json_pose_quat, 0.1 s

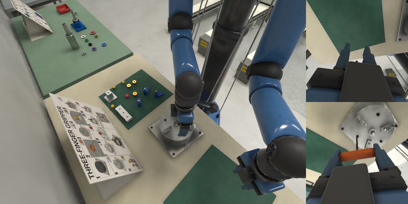R 466 169 198, 0 1 -100, -70 -71 -1, 79. L 490 426 223, 0 0 -100, -48 -88 0, 35. Base. Camera 730 320 763, -37 -44 -82, -72 69 -5
{"right": {"position": [0.466, 0.169, 0.198], "rotation": [0.003, -0.926, 0.379, 0.001], "gripper": 0.079}, "left": {"position": [0.490, 0.426, 0.223], "rotation": [0.001, 0.968, -0.249, 0.001], "gripper": 0.035}, "base": [0.000, 0.000, 0.000]}

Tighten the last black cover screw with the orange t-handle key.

{"right": {"position": [0.465, 0.168, 0.201], "rotation": [0.003, -0.943, 0.332, 0.001], "gripper": 0.069}}
